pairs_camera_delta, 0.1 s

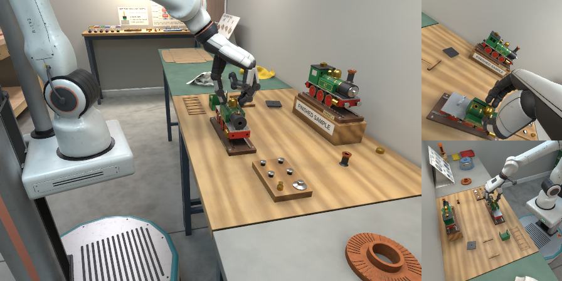R 66 -127 810, -1 88 48, 100 -3 7, 33, tips 21 39 177, 34 94 178, 9 94 178, -14 57 94, -30 56 85. Base. Camera 1260, 1 -88 -48

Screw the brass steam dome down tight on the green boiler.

position x=-1 y=+0 z=-1 rotation rx=+0.4 ry=-6.7 rz=-3.3 grip=+1 thumb thumb_x=+0 thumb_y=+0 thumb_z=+0 index index_x=+0 index_y=+0 index_z=+0 middle middle_x=+0 middle_y=+0 middle_z=+0 ring ring_x=+0 ring_y=+1 ring_z=+0 little little_x=+0 little_y=-1 little_z=+0 | base forward=+0 left=+0 turn_left=+0.0
